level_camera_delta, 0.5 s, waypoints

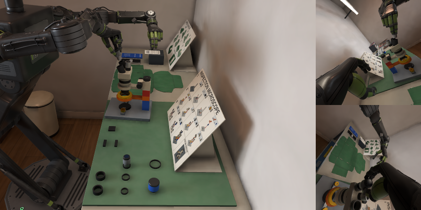R -171 457 1166, 41 91 -3, 30 -10 95, 23, tips 14 28 124, 24 65 125, 7 66 125, -10 43 56, -22 42 51. L 4 502 1388, 11 86 -49, -18 51 84, 51, tips 15 -14 124, 24 -80 125, 6 -80 125, -10 -41 66, -21 -39 59. Base. Camera 778, 3 54 84, 100 -6 0

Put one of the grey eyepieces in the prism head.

R501501499500500500485t502514496i499492498m500492497r500500500l500500500 L499500501500500500501t500500500i500500500m500500500r500500500l501500500 B500500500
